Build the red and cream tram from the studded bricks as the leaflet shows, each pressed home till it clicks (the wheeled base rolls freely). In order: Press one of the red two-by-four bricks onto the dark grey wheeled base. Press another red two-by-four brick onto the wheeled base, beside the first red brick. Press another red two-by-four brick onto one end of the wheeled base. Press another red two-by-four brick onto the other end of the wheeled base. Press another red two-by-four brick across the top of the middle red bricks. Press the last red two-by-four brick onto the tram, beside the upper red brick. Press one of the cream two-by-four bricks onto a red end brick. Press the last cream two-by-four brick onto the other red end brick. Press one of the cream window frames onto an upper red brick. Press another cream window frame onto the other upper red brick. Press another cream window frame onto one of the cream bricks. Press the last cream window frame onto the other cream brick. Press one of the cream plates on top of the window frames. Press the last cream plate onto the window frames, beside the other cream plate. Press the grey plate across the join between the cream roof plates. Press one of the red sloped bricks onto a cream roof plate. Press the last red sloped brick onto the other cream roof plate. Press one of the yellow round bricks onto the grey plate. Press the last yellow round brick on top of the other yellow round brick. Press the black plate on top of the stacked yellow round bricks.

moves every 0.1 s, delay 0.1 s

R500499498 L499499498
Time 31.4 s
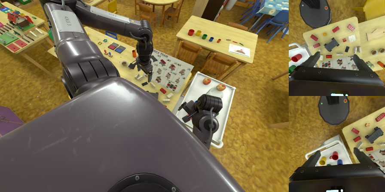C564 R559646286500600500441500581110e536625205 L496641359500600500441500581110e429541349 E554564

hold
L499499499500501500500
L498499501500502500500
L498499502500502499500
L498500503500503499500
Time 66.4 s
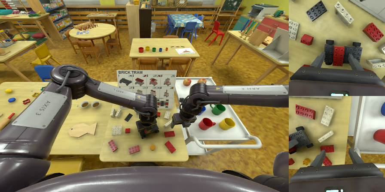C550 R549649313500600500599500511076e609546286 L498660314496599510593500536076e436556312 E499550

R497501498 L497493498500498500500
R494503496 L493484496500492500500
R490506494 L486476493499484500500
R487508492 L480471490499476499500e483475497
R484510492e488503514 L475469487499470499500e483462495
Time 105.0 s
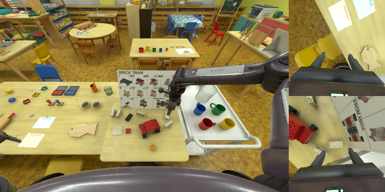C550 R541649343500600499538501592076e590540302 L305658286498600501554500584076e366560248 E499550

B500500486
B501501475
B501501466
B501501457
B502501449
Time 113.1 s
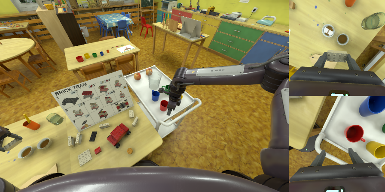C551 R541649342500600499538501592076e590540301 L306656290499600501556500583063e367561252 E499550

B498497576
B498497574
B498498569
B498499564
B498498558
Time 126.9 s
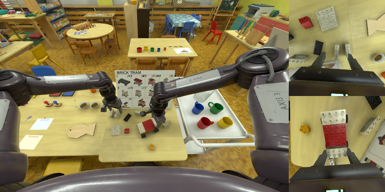C551 R514654321500600500462500592063e574542308 L445656344501600499404501529073e398551299 E499550

R498500498
R499500499 L501499499500500500460
R500501499 L501499499500500500474
R501502499 L501499499500500500500
R501503499 L501501499
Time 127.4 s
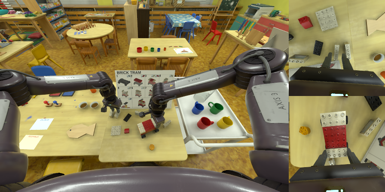C551 R514654321500600500462500592063e574543309 L445656344500600500404500529028e398551299 E499550

R501505499 L501507499
R501508499 L501514499
R501511499 L501521499
R502513500 L501525500
R502511500 L501520500
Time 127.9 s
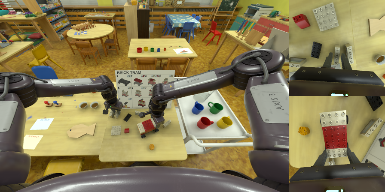C550 R514656322500600500462500592063e573544310 L446663345500600500404500529028e399555301 E499550

L501512500
R502506499 L500505500
R502502499 L500501500
R501501499
R501501499
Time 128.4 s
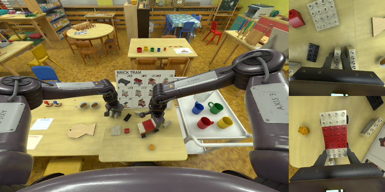C551 R514655321500600500462500592063e574543309 L446668345500600500404500529028e401558301 E499550

hold
hold
hold
hold
R501501499500500500510 L500500499500500500472
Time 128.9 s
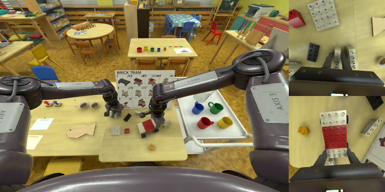C551 R514655321500600500462500592063e574544309 L446668344500600500404500529028e401558301 E499550

hold
hold
L501499499
hold
R500499499
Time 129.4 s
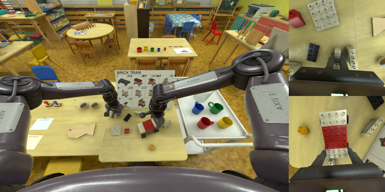C551 R514656321500600500462500592073e573544309 L446668344500600500404500529015e401558301 E499550

R500497499 L501497498
R500492499 L503491497500501500500
R503484499500501500500 L509484494500504500500
R510476500500505500500 L520478489500509500500
R519470501500510500500 L530474484500513500500e509485506
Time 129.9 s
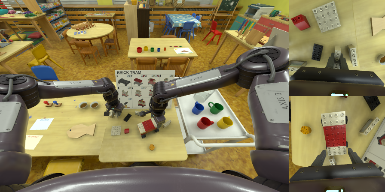C551 R515651321500600500463500593073e575542308 L449663342500600500406500534015e400556301 E499550

R531471503500516500500 L537471480500516500500e515482508
R539475504500521501500 L539470478500518501500e518485509
R544480505500523500500 L540471477500518500500e520487509
R545486505500523500500 L540474477499518500500
R541493505500522500500 L542479477500518500500
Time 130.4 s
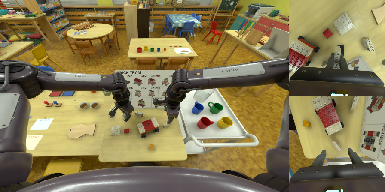C551 R536637324499600501503499600073e596535295 L471647330500600500424500565015e409546305 E499550

R536498504500519499500 L544486475500519500500
R529500503500514499500 L545492475500519500500
R521502502500510500500 L545497475500517500500e539497510
R513504501500506500500e505502495 L542500476500516500500
R506504500500503500500 L537503478500514499500
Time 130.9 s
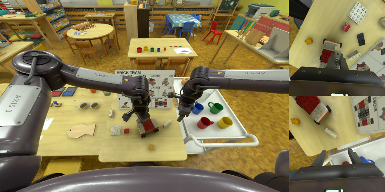C551 R550637326499600500527500596073e605537287 L493642318499600500448499585015e424544310 E499550

L528509483499511499500
L517512489500508500500
L507511494
L501509498500501499500
hold
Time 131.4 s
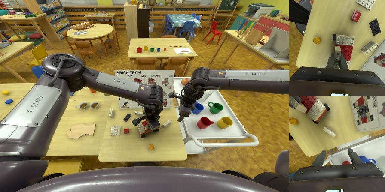C551 R551638326499600500529500596073e605537287 L505648311499600500462500592015e438547312 E499550

L499500499
hold
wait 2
L499500499
R498499499 L498500499
R497499499
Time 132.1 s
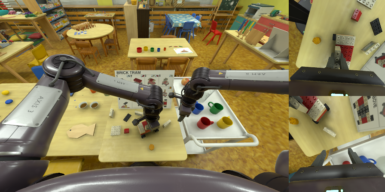C551 R551638326499600500529500596073e605537287 L505649312500600500462500592015e438548312 E499550

L498500499
hold
hold
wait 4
L499500499
L499501499501500500500
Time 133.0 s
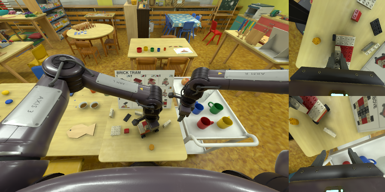C551 R551638326499600500529500596073e605537287 L504649312500600500462500592015e438548312 E499550

L499502499
L499502499
L499502499
L499504499
L499507499
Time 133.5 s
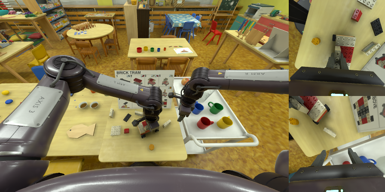C551 R551638326499600500529500596073e605537287 L504650312500600501462500592015e438549312 E499550

L498509499
L498510499
hold
hold
L497505499
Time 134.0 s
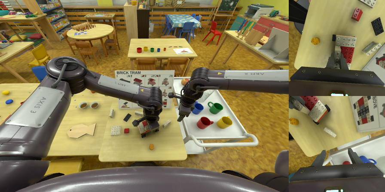C550 R551638327499600500529500596073e605537288 L505651312500600501462499592015e438550313 E499550

L497501499
L498500499
hold
L498500499500500500500
hold
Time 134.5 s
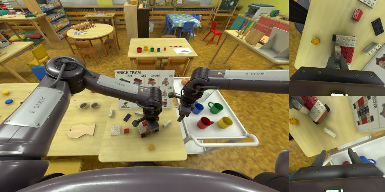C551 R551638326499600500529500596073e605537287 L504651312500600500462500592015e438550312 E499550

hold
hold
R500499499500500499460 L499500499500500500540
R499499499500500499460 L499500499500500500540
R499500499500500500460 L499500499500500500540
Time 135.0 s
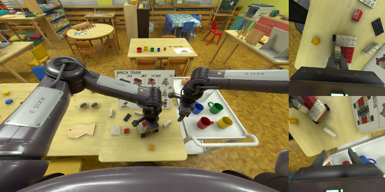C551 R551638326500600500529500596073e605537287 L504651312500600500462500592015e437550312 E499550

L499499499500500500540
L500499499500500500540
R499499499500500500469 L500499499500500500527
hold
R499499499
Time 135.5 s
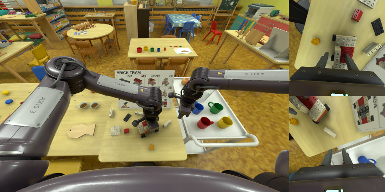C551 R551638326500600500529500596033e605537287 L504651311500600500462500592056e438550312 E499550

hold
hold
L499498499
L499492499
L497485500
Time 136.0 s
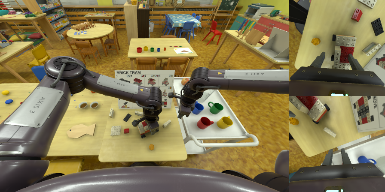C551 R551638326500600500529500596028e605537287 L504650311500600500462500592076e438550312 E499550

L489476504500501500500e487482498
R498499499 L479470509500503500500
R492501501 L466474515500505500500
R484503503 L456482519500507500500
R471506507 L452486521500507500500
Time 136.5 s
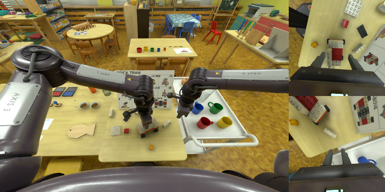C550 R548639327500600500529500596028e604537289 L493638317500600500467500595076e427541310 E499550

R461508510 L451489522500507500500e462487485
R454510511 L451494522500507500500
R450511513 L452499522500507500500
R449511513 L454509521500507500500
R448511513e452508522 L455518521500507500500
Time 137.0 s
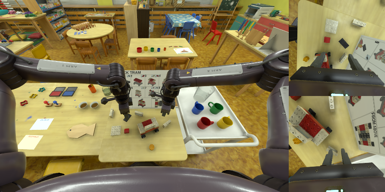C551 R526644333500600500529500596028e587540303 L467634330501600500481500598076e406536302 E499550

R448511513 L456523520500508501500
R450512513 L458525519500508501500
R453511512 L461525518501507500500e491509496
R457510511 L464522517501506500500e493509497
R464509510 L470519513501505500500e494514498
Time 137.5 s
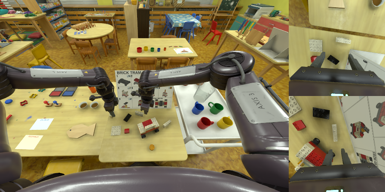C551 R498651341500600500529500596028e560546312 L443648341500600500495500600076e397541297 E499550

R473508507 L478516509500504501500e496518500
R484507504 L487512506e500512502
R492506502 L494508503
R498503500 L499503501501501500500
hold
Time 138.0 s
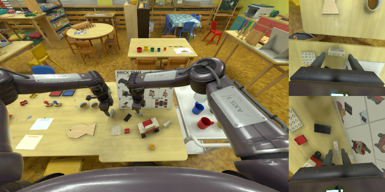C551 R487655344500600500529500596028e545551312 L434655346500600500500500600076e395547296 E499550

hold
hold
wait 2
R502500499 L502499499
R503500499 L503499499
hold
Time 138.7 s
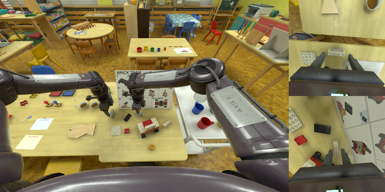C551 R487656344500600500529500596028e545552312 L434656346500600500500500600076e394547296 E499550

R502499499
hold
hold
R501507498
R502515497
R502521497
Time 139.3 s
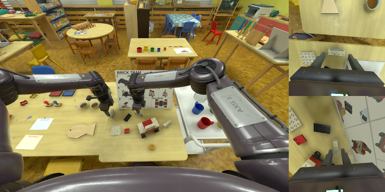C551 R487657344500600500529500596028e545552312 L435656346500600500500500600076e395547296 E499550

R501524498501501500500
R500520498
R501512499500500500500
hold
hold
